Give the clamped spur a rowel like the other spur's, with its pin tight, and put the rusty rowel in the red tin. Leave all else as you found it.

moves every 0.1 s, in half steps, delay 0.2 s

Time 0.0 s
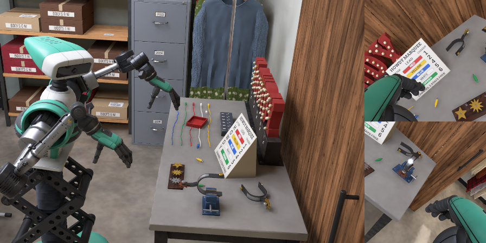C525 R447691576499600499600501502096t515488623i521606624m504606625r487607622l472604602e365699552 L488678672500600500400500499096t515512623i521394624m504394625r487393622l472396602e441655752

hold
B502496500
B505486500
B510473500
B515461500
B520452500
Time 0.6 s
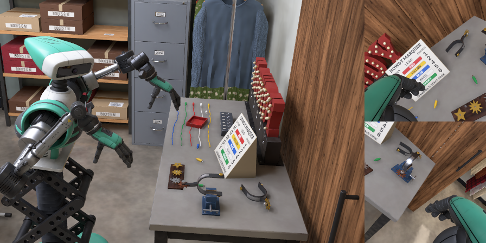C525 R448691573500600499600500502096t515488623i521606624m504606625r487607622l472604602e366699549 L489678670501600499400501499096t515512623i521394624m504394625r487393622l472396602e442655749

B522446500
B523443500
B522444500
B520449500
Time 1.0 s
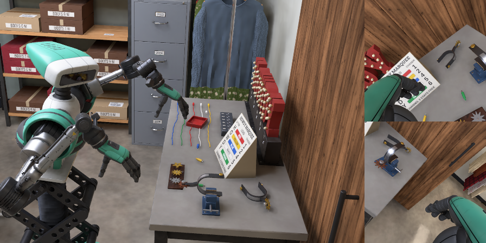C525 R457692551499600499600501502096t515488623i521606624m504606625r487607622l472604602e374699530 L498679647500600500400500499096t515512623i521394624m504394625r487393622l472396602e450655730

B517457500
B513468500
B507481500
L496498511
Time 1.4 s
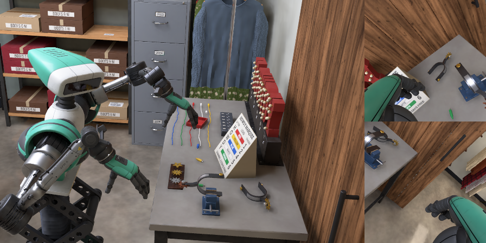C525 R465692530499600500600501502096t515488623i521606624m504606625r487607622l472604602e382699509 L506679627500600500400500499096t515512623i521394624m504394625r487393622l472396602e458655709

hold
hold
hold
hold
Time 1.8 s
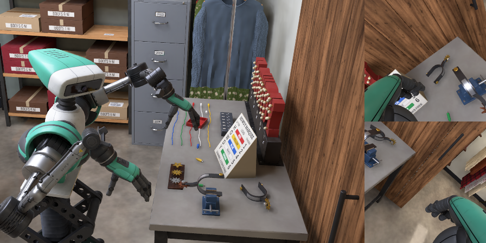C525 R466691529499600499600501502096t515488623i521606624m504606625r487607622l472604602e384699504 L507678625501600500400501499096t515512623i521394624m504394625r487393622l472396602e460655704

hold
R498498501
hold
hold
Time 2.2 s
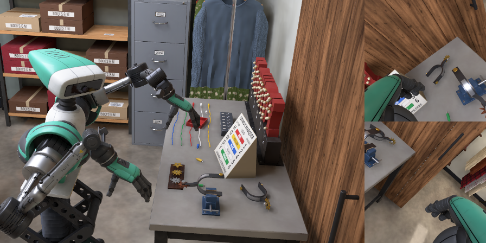C525 R466692528499600499600501502096t515488623i521606624m504606625r487607622l472604602e384699504 L507679624500600500400500499096t515512623i521394624m504394625r487393622l472396602e460655704

hold
hold
Li499500500m500505500r500501500
Li497500500m500529496r500518501l500505503
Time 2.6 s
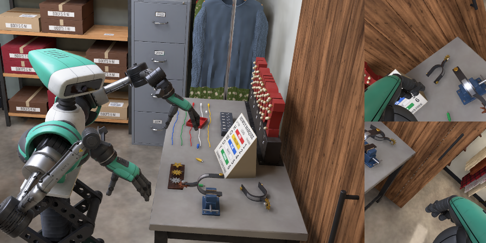C525 R466691528499600499600501502096t515488623i521606624m504606625r487607622l472604602e384699504 L507678625500600500400500499096t515512623i521394624m504394625r487393622l472396602e460655704

Li496500500m501553477r501548490l503533506
Li495500500m502552460r502562461l507560489
Lm502531456r502544450l507557460
Lm501511472r501517458l502529455
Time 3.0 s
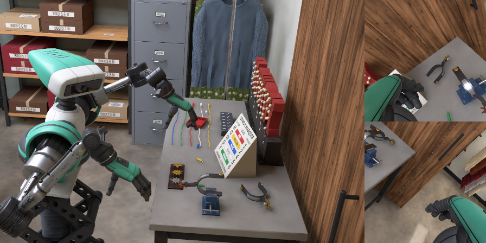C525 R466691528499600499600501502096t515488623i521606624m504606625r487607622l472604602e384699504 L507678625500600500400500499077t515512623i517395624m505446603r488443609l476432608e460655704

Ll500505470
Lm500500496r501500494l500499489
Lr501500498l501500496
L498508507500506500500t500495502i500511502
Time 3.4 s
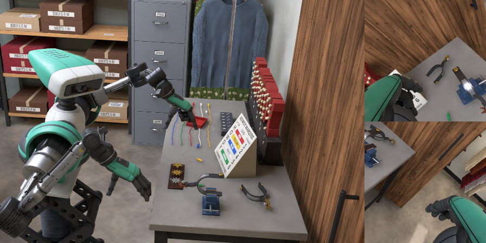C525 R466691528499600499600501502096t515488623i521606624m504606625r487607622l472604602e384699504 L507678625500600500400500499072t515512623i515395624m506457575r489460568l478461562e460655704

L498520520500516500500t500489502i500517500r500500499
L497534534500526500500t500489501i500516496
L497542542499532498500t500489499i500512489
L495544544499536498500t500491495i501510484
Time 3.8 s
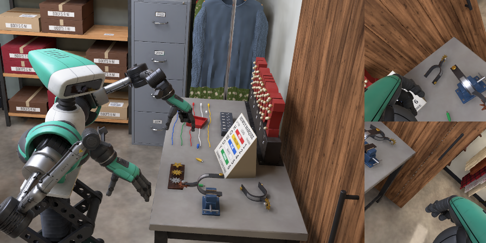C525 R466692528499600499600501502096t515488623i521606624m504606625r487607622l472604602e384699504 L507681627501600500400501507057t515505625i515409625m506456574r490460567l479461560e460657708

L495544544499538498500t500490490i500503493
L495546541498538501500t500488483i500503493
L497546542498536501500t501482493i501509497m500500499r500500498l500500499
L497544542500536500500t499502502i500502497m500501500r500500499
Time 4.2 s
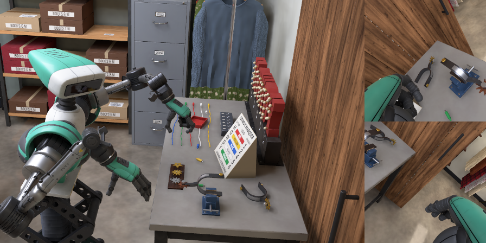C525 R466691528499600499600501502096t515488623i521606624m504606625r487607622l472604602e384699504 L506691636502600499406502533038t516491618i515420611m506456574r490460567l479461560e457666722

L495544544499536498500t500501497i500499499e465534551
L495546541499536498500t500503494m500500501r500500501e464530547
L497546542500536500500l500500501
L497546542500536500500
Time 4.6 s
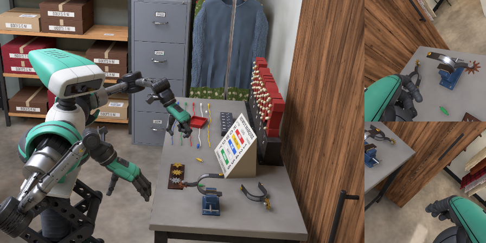C525 R466691528499600499600501502096t515488623i521606624m504606625r487607622l472604602e384699504 L505700645502600498417502556030t516485612i516423608m506457574r490460565l479461559e450675733

L495544544497536500500
L495544544497538500500
L495546544500538500500
L496542538500532500500
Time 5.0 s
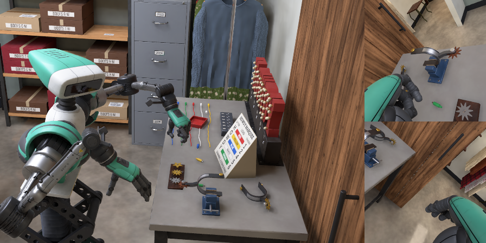C525 R466691528499600499600501502096t515488623i521606624m504606625r487607622l472604602e384699504 L504710654502600497435503576030t516484607i516422607m506456575r490460566l478461560e443681741

L498532531500524500500
L498520520500516500500
L499510508500508500500
hold
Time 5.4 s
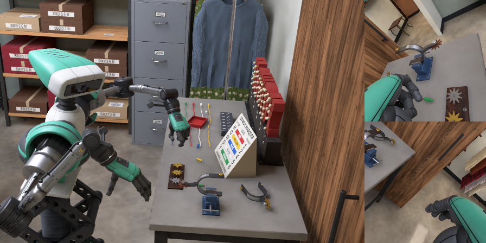C525 R466691528499600499600501502096t515488623i521606624m504606625r487607622l472604602e384699504 L504718661502600497453504588030t516484607i516422607m506456575r490460566l478461560e437686745

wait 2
Rm500499500
Ri498500500m500485500r500492501l500499501
Ri496500500m500453485r500462496l502480507
Ri495500500m501445465r502437471l505448498
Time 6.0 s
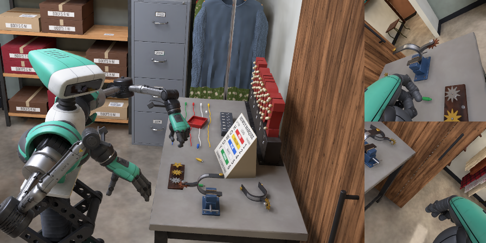C525 R466691528499600499600501502096t515488623i521606624m504605625r487606622l472604602e384699504 L504719662502600497455504589030t516484607i516422607m506456575r490460566l478461560e437687746

Rm502459453r502447450l507438471
Ri498500500m502483465r502474452l505459452
Rm501495483r501496473l502487464
Rl500500483
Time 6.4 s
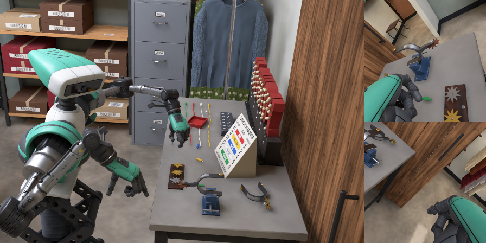C525 R466691528499600499600501502072t515488623i516604624m505546584r489541583l478542589e384699504 L504719662502600497455503589030t516484607i516422607m506456575r490460566l478461560e437687746

hold
Rm500500499r500500499l500501497
R500500500r500500499l501500498
R501502502503502500500l501500499
R504506502506502500500
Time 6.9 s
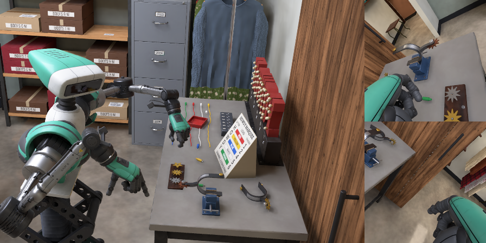C525 R466691528499600499600501502072t515488623i515605624m506544575r490540567l478539561e384699504 L504719662502600497455503589030t516484607i516422607m506456575r490460566l478461560e437687746

R505508503508502501500e507512502
R508510506508504501500e513516502
R509510508511506501500e513516502
R512514511513506502500e513518502
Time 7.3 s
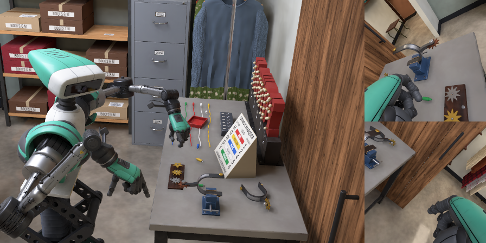C525 R467693529499600503600501500072t515488623i515605624m506544574r490540566l479539560e385700504 L504719662502600497455504589030t516484607i516422607m506456575r490460566l478461560e437687746

R515516514514504501500e517520504
R519516516514504501500e520522504
R518518518517506501500e521524506
R522518523518506503500e526524506
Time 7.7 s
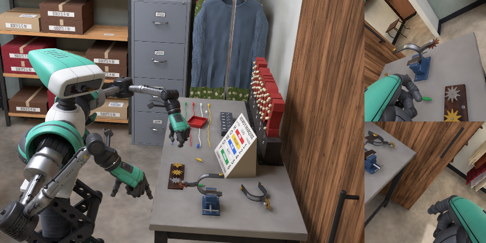C525 R469695531498599512600502497072t515488623i515605624m506544574r490540566l479539560e388704505 L504719662502600497454503589030t516484607i516422607m506456575r490460566l478461560e437686746

R525518529520504504500e532524507
R527516535520504504500e535524507
R530516541520504504500e539524509
R533514548520502504500e543522510
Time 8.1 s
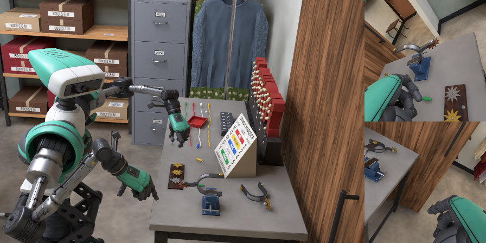C525 R474699537496597524600505494072t515488623i515606624m506544574r490540566l479539560e393709506 L504719662502600497454503589030t516484607i516422607m506456575r490460566l478461560e437686746

R533512554518502506500e550518512 L500498500
R534510558516500507500e553518513
R535506565515498505500e557516514
R534502571514498507500e558510516
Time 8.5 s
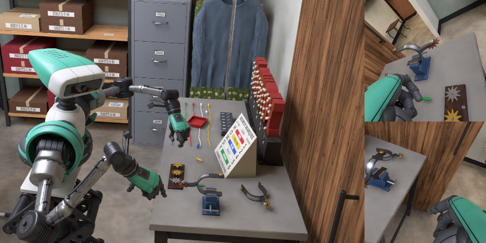C525 R480702547493592538599511493072t515488623i515606624m506544574r490540566l479539560e402713508 L504719662502600497454503589030t516484607i516422607m506456575r490460566l478461560e437686746

R531500576512498508500e561502516
R528498579509498508500e562500518
R527498580505498506500e564496519
R525494581502496506500e564486519
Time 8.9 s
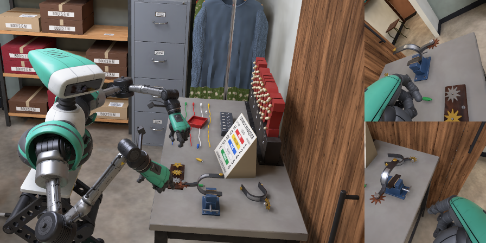C525 R487703562487588546598517496072t515488623i515606624m506544574r490540566l479539560e415714511 L504719662502600497454503589030t516484607i516422607m506456575r490460566l478461560e437686746

R521494582500496506500e561478519
R517494581497498505500e558472519
R513496576495500504500e555466518
R510496573491500502500e553462518
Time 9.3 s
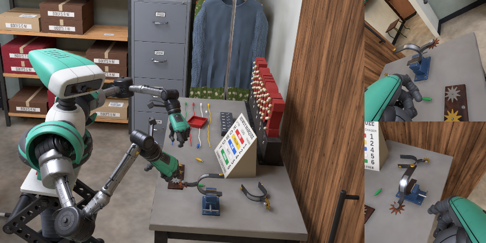C525 R492702579481586547597522498072t515488623i515606624m506544574r490540566l479539560e429711515 L504719662502600497454503589030t516484607i516422607m506456575r490460566l478461560e437686746

R509498566489502502500e550456518
R508500559486504502500e544448518
R506504550484506500500e538446517
R505502543482508497500e534444518
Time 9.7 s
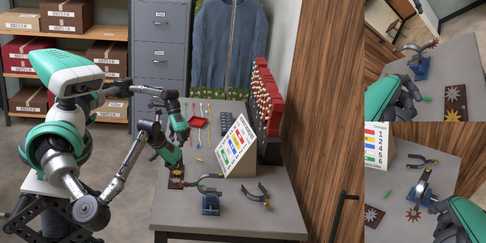C525 R494702594478589541597525497072t515488623i515606624m506544574r490540566l479539560e440703519 L504719662502600497455503589030t516484607i516422607m506456575r490460566l478461560e437687746

R506504534480508496500e529444515
R508504525480510496500e523442515
R509508516482512494500e519444516
R511506509482512494500e513444512
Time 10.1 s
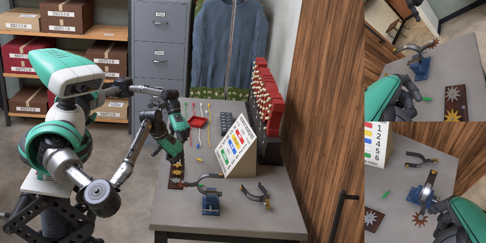C525 R496703603481594530597523489072t515488623i515606624m506544574r490540566l479539560e448691523 L504719662502600497455503589030t516484607i516422607m506456575r490460566l478461560e437686746

R513506502481512493500e510446512
R515502495482514492500e506450510
R513502491485514492500e501452507
R511500488485514492500e501456510
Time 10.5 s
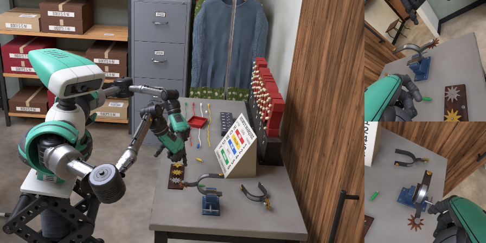C525 R499705605488598516596516476072t515488623i515606624m506544574r490540566l479539560e451677526 L504719662502600497455503589030t516484607i516422607m506456575r490460566l478461560e437686746

R512498487485512492500e499460508
R512498487488512492500e498462507
R511500485489510493500e495468507
R508498485492508494500e494476502
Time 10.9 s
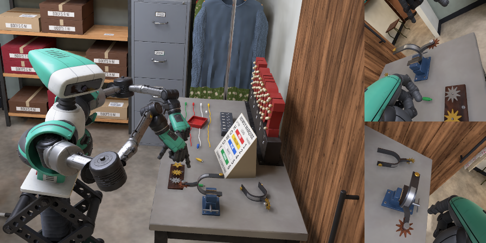C525 R502705602494600508594508467072t515488623i515606624m506544574r490540566l479539560e451670528 L504718662502600497455504589030t516484607i516422607m506456575r490460566l478461560e437686746

R508494488493508495500e497482503
R505498490495506497500e500486506
R505498493496504498500
R500500497499502498500
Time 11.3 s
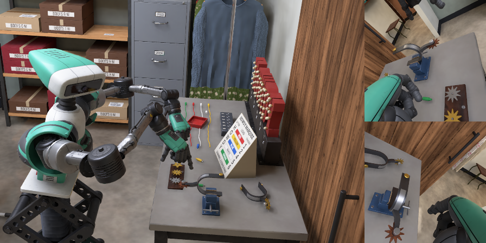C525 R504705599499600502592502460072t515488623i515606624m506544574r490540566l479539560e450665529 L504719662501600497455503589030t516484607i516422607m506456575r490460566l478461560e437687746

R499500498
hold
hold
hold
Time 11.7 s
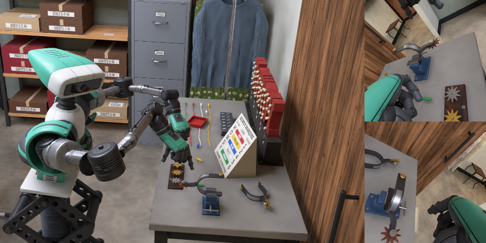C525 R504705598500600500591500459072t515488623i515606624m506544574r490540566l479539560e450664529 L504719662502600497455503589030t516484607i516422607m506456575r490460566l478461560e437686746

R504504505499512498500t500505501i500496501
R508510506497524497500t500510501i500490501
R509512511497532497500t500511501i500488501
R509512511497534497500t500511500i500487496e521480540
R509514511497534497500t500511494i500487488e518472543
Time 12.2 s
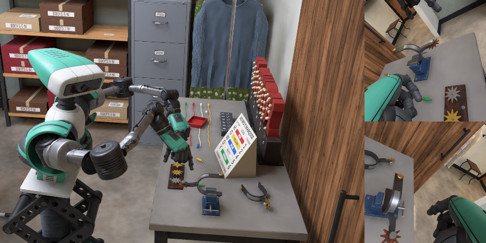C525 R505706599501600499587499451064t515493624i515600625m506544574r490540566l479539560e452664531 L504719662502600497454503589030t516484607i516422607m506456575r490460566l478461560e437686746

R511512509497534497500t500512487i501487483e515468545
R511512509497534497500t501511483i501489487e515470548
R511516509497534497500t501509488i501490494e515476548
R511522509497534497500t501511494i500497499e515478551
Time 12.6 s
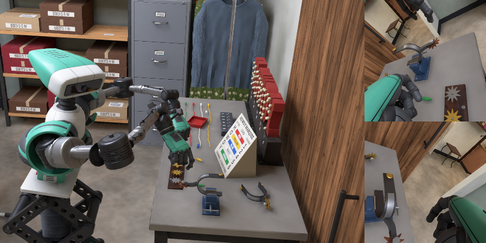C525 R508709601503600497572496431039t515509619i516581614m506544574r490540566l479539560e456659540 L504719662502600497455503589030t516484607i516422607m506456575r490460566l478461560e437686746

R511530509497532497500i500495500e513482549
R505536506499520498500t500508498i501490497m500500499r500500499l500501499e508486538
R503536503t499498500i500498500m500499500r500501500e502490517
R502522499t500500499m500500501r500500501e499492508
